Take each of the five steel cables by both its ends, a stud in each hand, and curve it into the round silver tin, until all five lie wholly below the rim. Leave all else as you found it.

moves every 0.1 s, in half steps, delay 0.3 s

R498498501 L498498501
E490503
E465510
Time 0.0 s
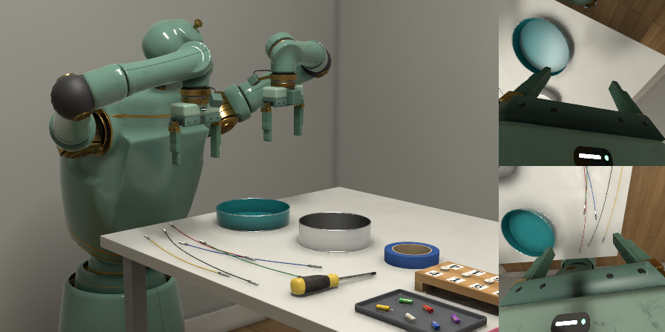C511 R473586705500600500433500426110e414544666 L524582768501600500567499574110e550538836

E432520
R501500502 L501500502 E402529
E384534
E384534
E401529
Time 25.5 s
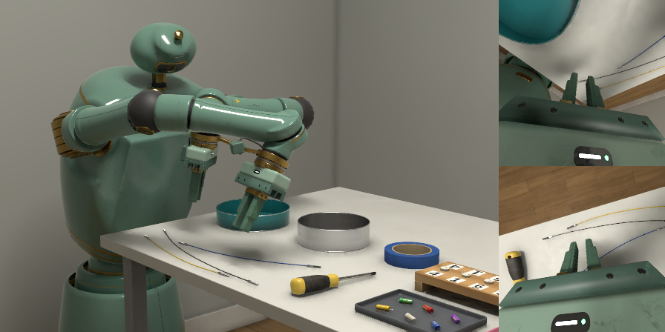C511 R498611651462586466428496570019e446553678 L463611718483599502473497404018e525567763

R557508501496400495500 L493508461495520497500
R562516504496400495500 L522514459495518497500
R571524505497400494500 L536522459495518497500
R576530505500402493500 L540528459495518497500
R578536506500404493500 L544534456496520495500
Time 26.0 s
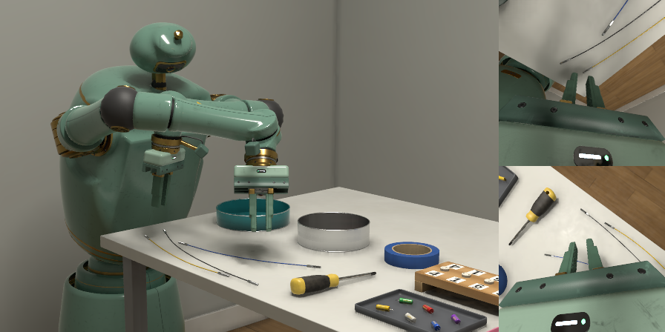C511 R512612650509584447402499481019e434553670 L451613708487599502455496411018e512569755

R574538504500410493500 L543534458496518495500
R559530502500430493500 L533528468495512497500
R540520503501454494500 L522518478497508498500
R520510502500476496500 L511508490
L504500498498502499500
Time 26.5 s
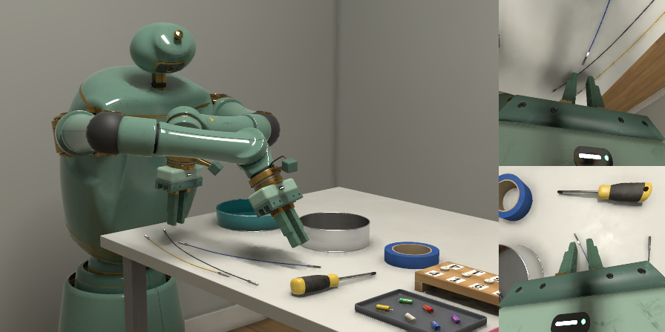C511 R532621652551582475453502412019e432567666 L462621696490600501441495420018e510577755

R498500499500500500500
L499498502
hold
L499502502500500500497
R496512500501502503500 L500512500500502500500
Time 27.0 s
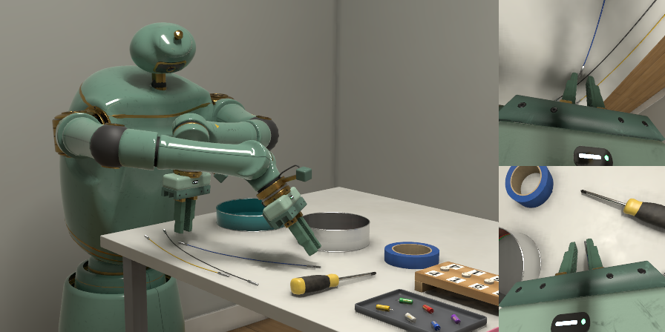C511 R536623652556581483468502405019e433569666 L465623694491600500438495422018e510578755

R494524499502502504500 L502522501500504500500
R494526499502502504500 L502526501500506500500
R494522499502502504500 L501522503
R494518499501502503500 L499518502500502500500
R496516500 L500514500500502500500
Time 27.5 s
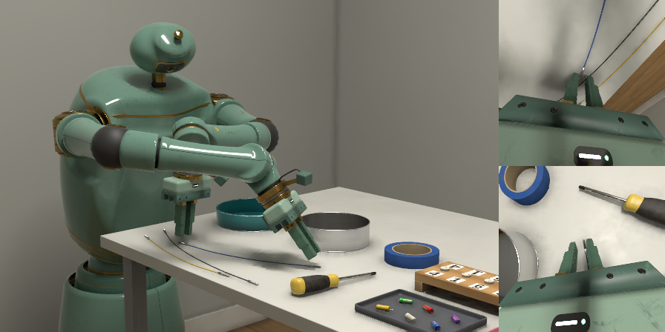C511 R535627652554582483467503406019e433571667 L465627694491600501436495423015e510581755

R498510499 L500510500
R500510500 L500508500
R500508500 L500506500
hold
hold
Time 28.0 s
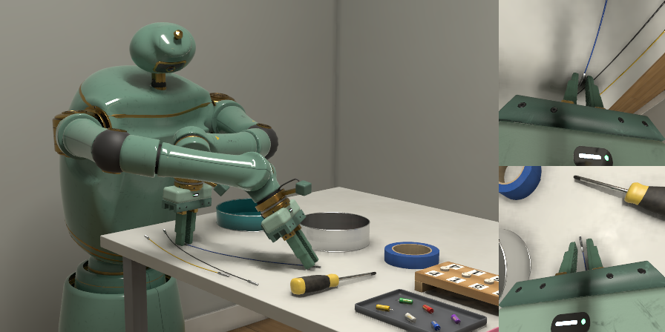C511 R534630652553583483466503406019e433572667 L465630694491600501435495424014e509583755

R500506500502500501481 L500504500500500500486
hold
R500504500
L498502499
hold
hold
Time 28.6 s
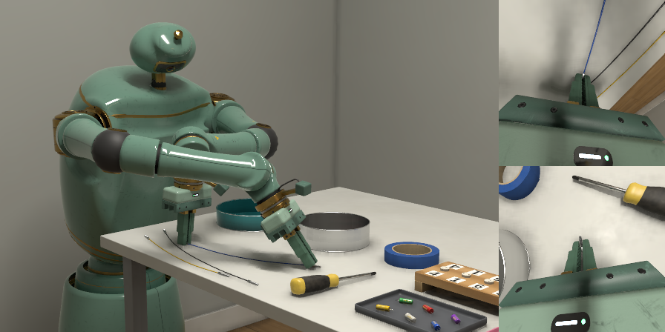C511 R534630651553583483466503406004e433572667 L465630695491600501435495424004e509583755

R499484502 L500480500
R498462503500504500500 L502458501
R495428501499516502500 L506428513500496500500
R487412502499534502500 L512412528500492500500
R477428503499558502500 L519428546500488500500
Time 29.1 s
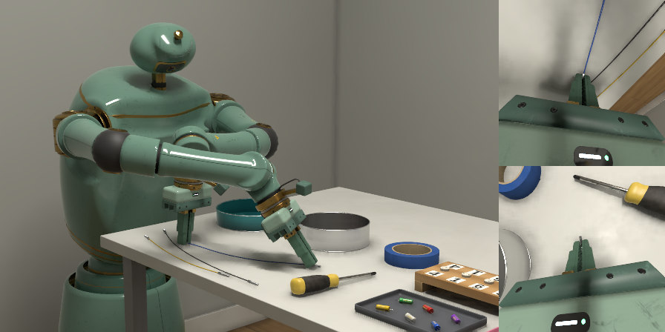C511 R534629651553583483465503406004e433570666 L465627694491600501435495424004e510580755

R467456504498576503500 L524454563502482501500
R464476506500586504500 L528474567502480501500
R460486509500590504500 L530486567503480499500
R455494513499590506500 L532494563504480500500
R454500519499590506500 L534498560503480502500
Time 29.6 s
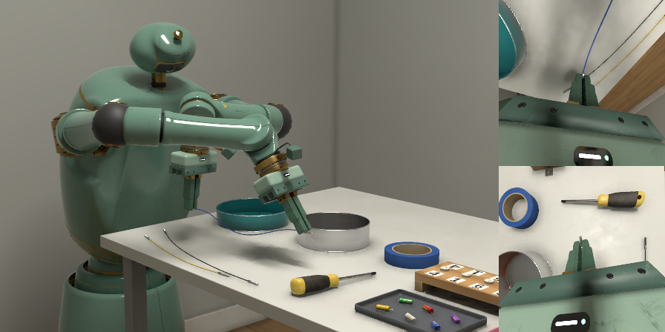C511 R528611652537584460425502434004e437555671 L470611705491600499444494417004e523568762

R454500524499588506500 L539498556502482501500
R451500532500590504500 L542498550503480499500
R453500540501588505500 L546500541503480499500
R457500546501588505500 L547500535502480501500
R461502551501588505500 L551500528500482500500
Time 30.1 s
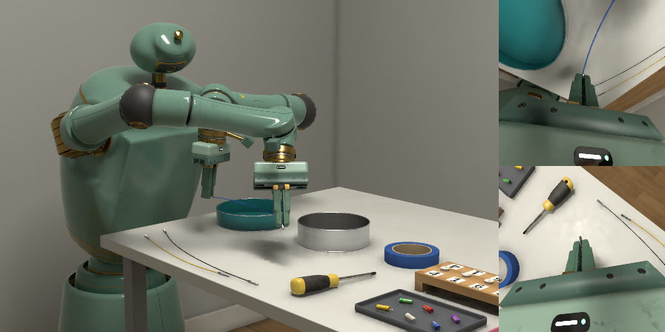C511 R516610656492584446401498512004e450550683 L480609721491600498460494409004e538565774

R465502556502588504500 L554500523500482500500
R472500560504588505500 L553500517502480501500
R479500564504588505500 L556498512502480501500
R487500566503586502500 L557498506500480500500
R493500568503586502500 L557498501500482500500
